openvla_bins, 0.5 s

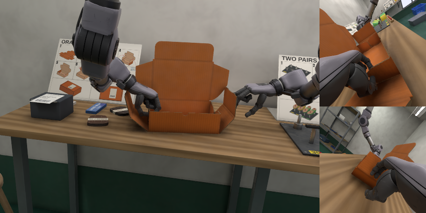R 309 14 1029, -54 81 23, -84 -51 -19, 45, tips 16 20 124, 24 81 125, 5 80 125, -11 40 65, -27 37 59. L -36 37 1027, 11 95 29, -97 17 -17, 0, tips 15 -37 108, 21 -50 109, 5 -45 63, -12 -43 54, -28 -40 51. Base. Camera 371, 6 -95 -29

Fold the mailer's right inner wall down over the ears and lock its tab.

67 119 121 127 122 146 138 128 127 128 128 129 128 128 129 128 128 128 127 128 128 128 128 128 128 128 128 128 1 128 128 128 128 128 128 128 128 128 128 128 128 128 128 128 128 128 128
